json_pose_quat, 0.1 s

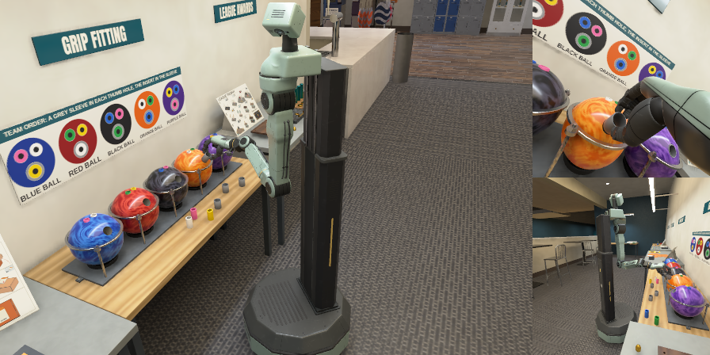R 317 -511 219, 49 -42 -76, 44 -64 63, 30, tips 19 32 149, 31 81 150, 8 80 149, -14 52 67. Base. Camera 552 1426 1100, -24 -85 -48, -96 29 -4
{"arm": {"position": [0.317, -0.511, 0.219], "rotation": [0.295, 0.888, 0.306, 0.176], "gripper": 0.030, "thumb": [0.019, 0.032, 0.149], "index": [0.031, 0.081, 0.150], "middle": [0.008, 0.080, 0.149], "ring": [-0.014, 0.052, 0.067]}, "base": [0.000, 0.000, 0.000]}

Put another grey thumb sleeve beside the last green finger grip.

{"arm": {"position": [0.321, -0.514, 0.216], "rotation": [0.304, 0.883, 0.308, 0.184], "gripper": 0.015, "thumb": [0.020, 0.044, 0.146], "index": [0.029, 0.073, 0.148], "middle": [0.007, 0.076, 0.148]}}
